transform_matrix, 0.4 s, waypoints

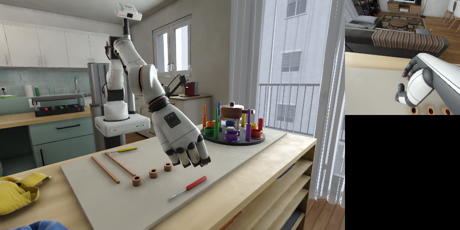R 812 19 68, -15 47 -87, 96 -14 -24, 13, tips 24 42 155, 25 91 157, 9 62 105, -14 57 94, -30 55 84. Base. Camera 1200 -330 315, -81 55 -20, 57 82 -3
matrix: 0.239 0.959 -0.152 0.812 0.873 -0.143 0.467 0.019 0.426 -0.244 -0.871 0.068; gripper: 0.013; thumb: 0.024 0.042 0.155; index: 0.025 0.091 0.157; middle: 0.009 0.062 0.105; ring: -0.014 0.057 0.094; little: -0.030 0.055 0.084
base: 0.000 0.000 0.000

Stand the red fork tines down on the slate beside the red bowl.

matrix: -0.115 0.993 -0.010 0.860 0.988 0.115 0.106 -0.032 0.106 0.002 -0.994 0.032; ring: -0.014 0.058 0.093
